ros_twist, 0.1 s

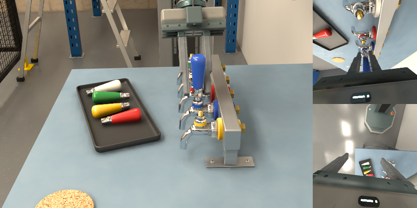R 478 -213 361, 0 0 -100, 0 100 0, 128. L 846 63 107, 63 9 -77, -13 99 1, 30. Camera 1564 73 471, -87 -11 -48, -11 99 -4

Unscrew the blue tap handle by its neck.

right_twist: {linear: {x: -0.001, y: 0.004, z: 0.001}, angular: {x: 0.00, y: 0.00, z: 0.00}}
right_gripper: {position: 0.128}
left_twist: {linear: {x: 0.004, y: 0.012, z: 0.000}, angular: {x: 0.04, y: 0.02, z: -1.52}}
left_gripper: {position: 0.030}
